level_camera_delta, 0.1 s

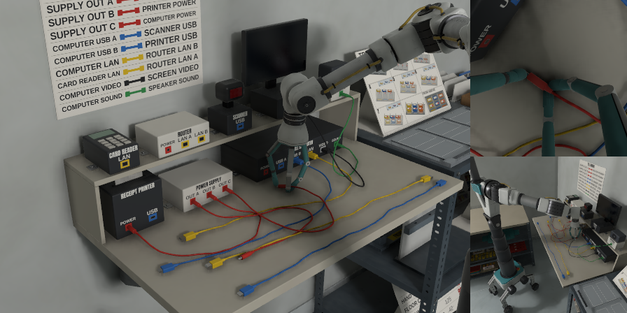R 144 758 1415, -4 100 3, 79 6 -61, 23, tips 0 -40 198, 6 3 200, -6 3 200. Base. Camera 1621, 0 42 91, 100 1 0

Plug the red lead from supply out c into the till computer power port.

R499501500500500500501t500495502i498500500m502500500 B500500500
